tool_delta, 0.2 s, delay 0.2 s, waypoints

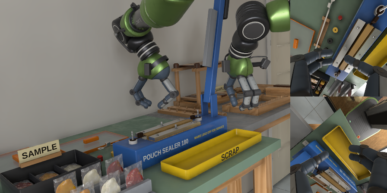R 244 190 807, 0 100 0, 20 0 -98, 45, tips 0 -32 132, 12 31 132, -12 31 132. L 9 176 829, -7 99 10, 88 11 -45, 24, tips 0 21 129, 12 -21 130, -12 -19 130. Base. Camera 292, -1 17 99, 100 9 0

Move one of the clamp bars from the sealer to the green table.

R500500500500500501501t500499497i500501498m500501498 L499513514501499541490t500496499i500503499m500504499 B500500500
